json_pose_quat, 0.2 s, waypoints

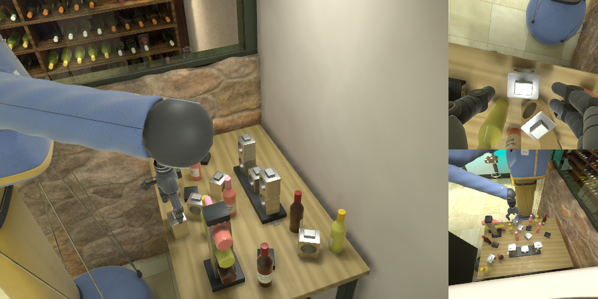R 488 -213 135, 0 0 -100, -14 99 0, 91, tips 0 -58 176, 15 56 178, -15 56 178. Base. Camera 465 -1070 1010, 20 77 -61, 95 -31 -8
{"arm": {"position": [0.488, -0.213, 0.135], "rotation": [0.001, 0.069, -0.998, 0.000], "gripper": 0.091, "thumb": [0.000, -0.058, 0.176], "index": [0.015, 0.056, 0.178], "middle": [-0.015, 0.056, 0.178]}, "base": [0.000, 0.000, 0.000]}

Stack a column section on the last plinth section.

{"arm": {"position": [0.488, -0.213, 0.131], "rotation": [0.000, 0.068, -0.998, -0.001], "gripper": 0.092, "middle": [-0.015, 0.056, 0.177]}}
